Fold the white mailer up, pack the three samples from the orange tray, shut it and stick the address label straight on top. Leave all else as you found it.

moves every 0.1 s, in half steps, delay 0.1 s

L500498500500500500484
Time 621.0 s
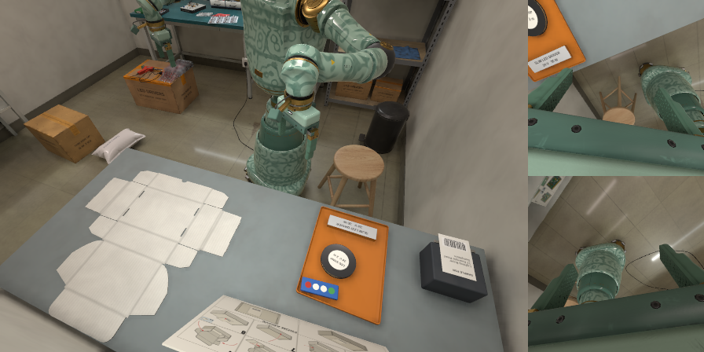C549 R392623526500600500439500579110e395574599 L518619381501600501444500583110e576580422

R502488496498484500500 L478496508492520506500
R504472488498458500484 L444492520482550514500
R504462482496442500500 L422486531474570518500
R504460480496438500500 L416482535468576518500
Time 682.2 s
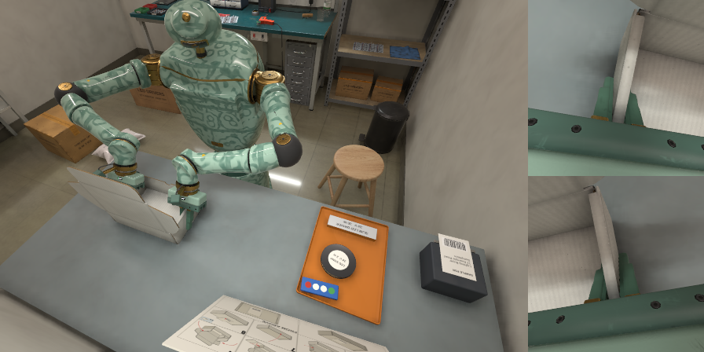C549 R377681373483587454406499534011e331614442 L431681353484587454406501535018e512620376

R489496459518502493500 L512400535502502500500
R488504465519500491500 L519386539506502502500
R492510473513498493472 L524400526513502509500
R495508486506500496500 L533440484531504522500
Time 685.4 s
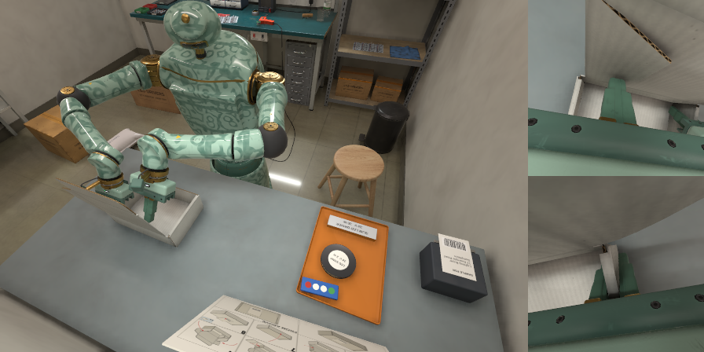C549 R374681364487593467407500536009e336614438 L414652343473583451407491535000e502609376

R500494502 L552506592505500492500
R503472510498500502500 L563526580505500490500
R514428535483500507500 L569546551503500488500
R522396558471500510500e469428544 L563560520503500486500
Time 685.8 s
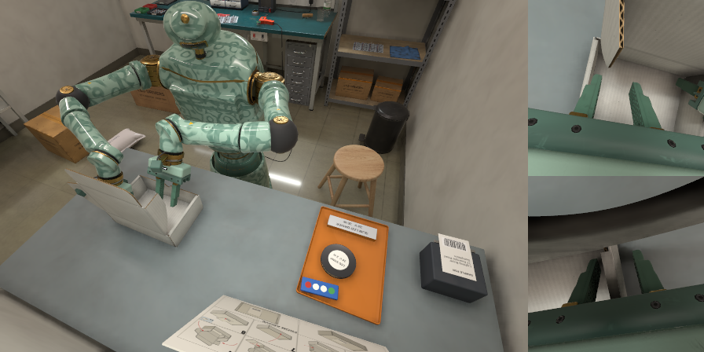C549 R374679364487593466407500536044e335613438 L424654359477585452407495535038e510605377

R516388555480500501500 L539576489503500488500
R499404540497498484500 L512586467
R464446522507496460500 L495584460
R433484510510492443460 L488570465
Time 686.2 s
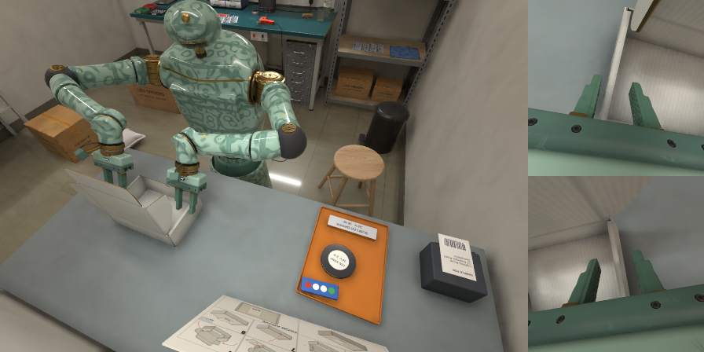C549 R376656375492589455407509534044e325602453 L433671357484587454406501535038e514616376

R418500494510490435460 L488552475
R421502477508490434460 L493538481498500500462
R435504452508488442486 L499520490
R445506430507486452500e526556446 L500512494500500500500
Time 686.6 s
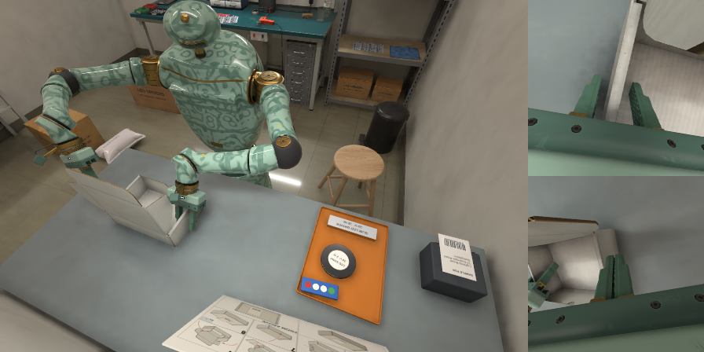C549 R362656374530587462415543531000e318611462 L431680353484587453407502535027e512621376

R473510420509484461500
R515512421510486469500
R534508438507490480500e570524415
R524506470503494492500
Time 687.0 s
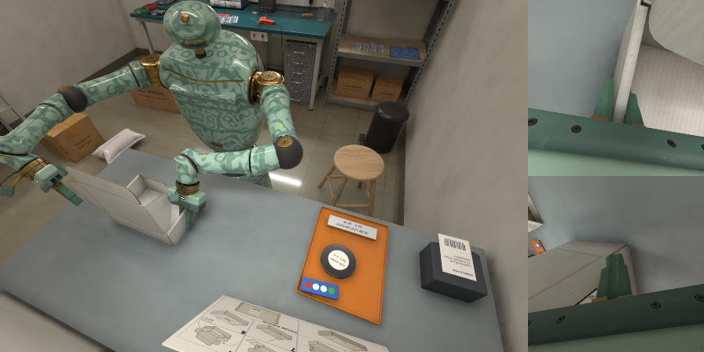C549 R356657359559576473429565527000e328620446 L431680353482587454407501537009e513621376

hold
hold
hold
hold
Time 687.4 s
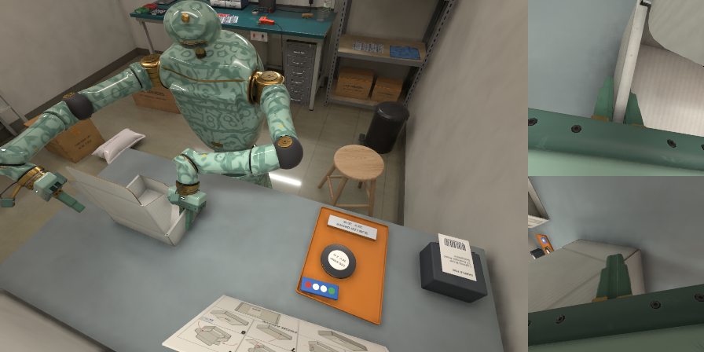C549 R359658355563574475431567526000e333622441 L431680353482587454407501537009e513621376

hold
R502496500
hold
hold
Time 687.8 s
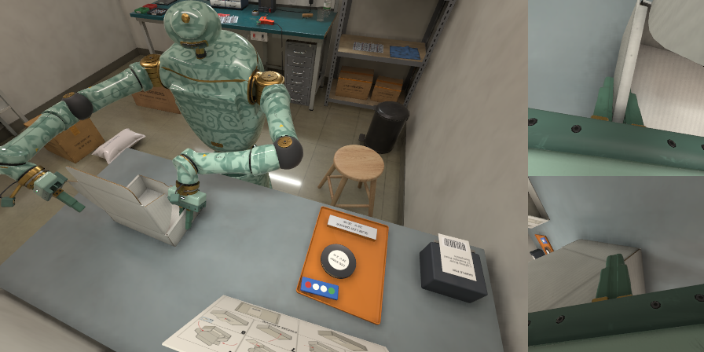C549 R359657355562574475431567526000e332622441 L431680353482587454407501537009e513621376

hold
L500506496498500498510
L498498496498502498500
L495496488
L493498482500500500481
